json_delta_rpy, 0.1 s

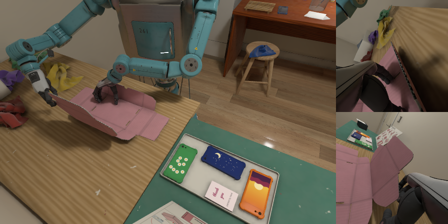R 535 -320 123, -2 16 -99, 82 57 7, 29, tips 17 19 107, 15 84 106, 6 43 73. L 405 -181 17, 30 -3 -95, 5 100 -1, 70, tips 13 -4 124, 19 -90 125, 4 -88 125. Base. Camera 979 289 664, -63 -19 -75, -22 97 -6

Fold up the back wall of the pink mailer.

{"right": {"position": {"x": 0.1, "y": -1.2, "z": -0.5}, "rotation": {"roll": 0.1, "pitch": 0.0, "yaw": 4.1}, "index": {"index_x": -0.1, "index_y": -1.6, "index_z": 0.8}, "middle": {"middle_x": 0.0, "middle_y": -0.4, "middle_z": 1.1}}, "left": {"grip": 0.72}}
